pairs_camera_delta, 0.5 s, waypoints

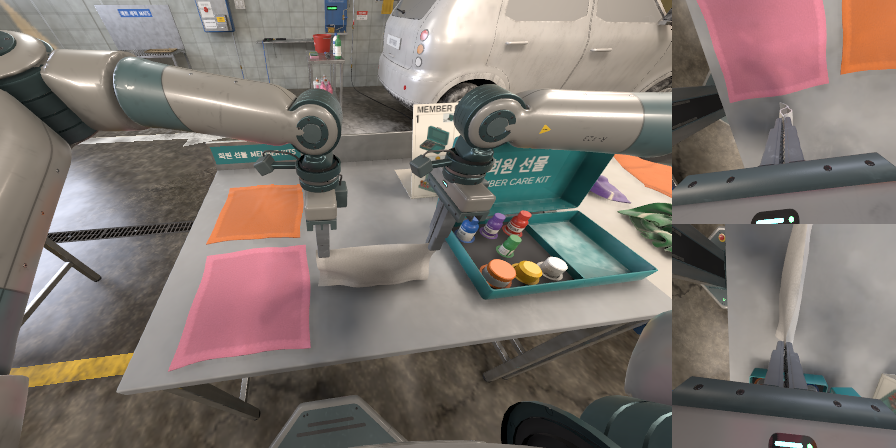R 213 41 488, 1 74 67, -8 -67 74, 3. L -26 54 476, 1 74 67, -8 -67 74, 3. Base. Head -7 45. Camera 1350, 0 -71 -71

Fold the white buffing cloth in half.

R: position x=-7 y=-5 z=+65 rotation rx=-4.4 ry=+0.3 rz=-0.3 grip=+1 | L: position x=-8 y=-5 z=+64 rotation rx=-4.3 ry=+0.2 rz=-0.1 grip=+1 | base forward=+0 left=+0 turn_left=+0.0
